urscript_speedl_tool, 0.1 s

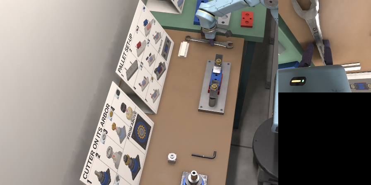R 236 1601 1436, 18 98 -5, -28 0 -96, 30. Base. Camera 1617, -6 81 59, 100 7 0

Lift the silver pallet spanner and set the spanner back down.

speedl(in_tool([0.000, 0.000, 0.000, 0.00, 0.00, 0.00]), a=5)
rq_move(254)
set_base([0.000, 0.000, 0.00])
